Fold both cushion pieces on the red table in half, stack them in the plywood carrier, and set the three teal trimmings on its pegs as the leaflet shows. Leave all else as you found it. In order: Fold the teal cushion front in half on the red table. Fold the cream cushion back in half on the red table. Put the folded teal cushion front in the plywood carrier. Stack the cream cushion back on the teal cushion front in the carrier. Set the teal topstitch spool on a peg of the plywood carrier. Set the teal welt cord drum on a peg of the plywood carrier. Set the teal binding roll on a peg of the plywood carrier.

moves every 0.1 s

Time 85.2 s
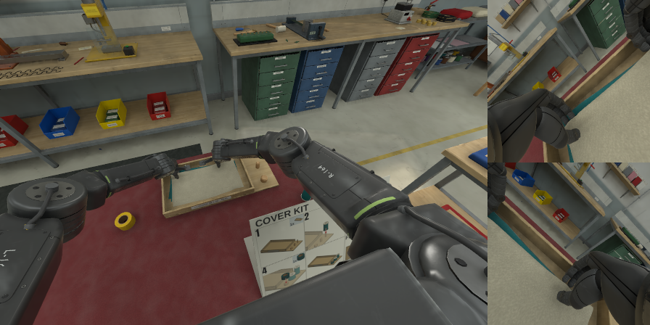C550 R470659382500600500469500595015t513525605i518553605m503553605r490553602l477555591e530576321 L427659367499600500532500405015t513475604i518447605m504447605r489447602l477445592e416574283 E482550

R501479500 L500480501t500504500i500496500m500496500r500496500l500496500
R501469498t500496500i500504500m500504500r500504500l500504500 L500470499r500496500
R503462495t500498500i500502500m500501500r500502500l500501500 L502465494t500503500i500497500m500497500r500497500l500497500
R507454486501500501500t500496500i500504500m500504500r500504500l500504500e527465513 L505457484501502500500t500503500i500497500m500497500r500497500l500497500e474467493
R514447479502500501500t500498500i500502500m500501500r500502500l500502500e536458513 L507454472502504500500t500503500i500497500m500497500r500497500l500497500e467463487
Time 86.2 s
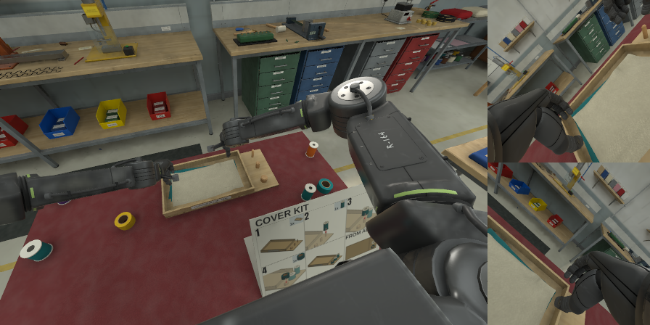C550 R485625372498600505469495595034t512516605i518563605m503563605r490564602l477565591e559550328 L432638346499600509511509401039t512486604i518434605m503435605r490434602l477433592e392557269 E482550

R552460476502500500500t500499500i500501500m500501500r500501500l500501500 L511506445505520500500t500502500i500498500m500498500r500498500l500498500
R552459476502500500500t500494500i500506500m500506500r500506500l500505500e558476480 L509505456503516500500t500507500i500493500m500493500r500493500l500493500e481504473
R552459476502500500500t500499500i500501500m500501500r500501500l500501500e558479475 L506503470502512500500r500494500l501497500
R552460475502500501500t500493500i500506500m500506500r500506500l500507500e557482470 L503502483t500505500m500495500r500495500l501498500
R552460476502500501500t500498500i500501500m500501500r500501500l500502500 Ll500499500
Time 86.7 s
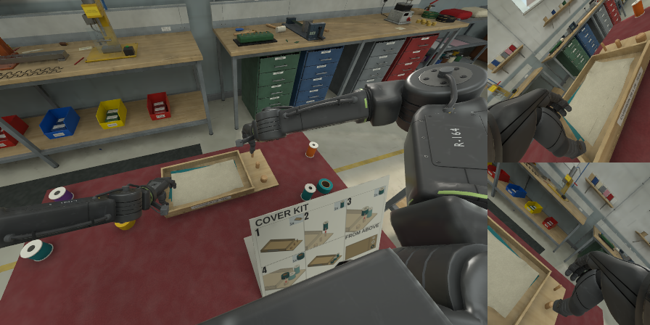C550 R506608363497600509469490594044t512511605i518568605m503568606r490569603l477571592e585541319 L435640330501599514489514402054t512494604i518427605m503427605r490426602l477426592e384559258 E482550

R552460476502500501500t500493500i500506500m500506500r500506500l501503500
R551461476502500500500t500498500i500502500m500502500r500502500l500501500
R547464477502500500500t500493500i500507500m500507500r500507500l500504500
R541468480t500496500i500503500m500504500r500504500l500501500
R529477485501500500500t500491500i500508500m500509500r500508500l500506498 L500500499
